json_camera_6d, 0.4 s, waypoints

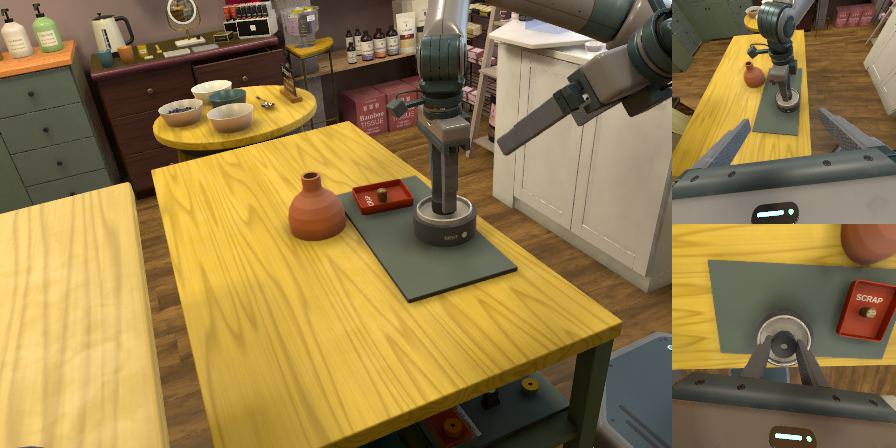R 200 -46 993, 12 85 51, -20 -48 85, 44. L 279 -127 712, -30 28 91, 86 -34 39, 128. Camera 568, -12 -85 -51
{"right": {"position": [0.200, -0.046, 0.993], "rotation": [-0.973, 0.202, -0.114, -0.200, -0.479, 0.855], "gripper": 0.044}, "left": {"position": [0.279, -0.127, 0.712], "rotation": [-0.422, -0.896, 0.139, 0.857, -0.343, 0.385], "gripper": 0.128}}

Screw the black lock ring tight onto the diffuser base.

{"right": {"position": [0.201, -0.040, 0.997], "rotation": [-0.698, -0.290, 0.654, 0.706, -0.429, 0.563], "gripper": 0.034}, "left": {"position": [0.279, -0.127, 0.712], "rotation": [-0.422, -0.896, 0.139, 0.856, -0.344, 0.385], "gripper": 0.128}}
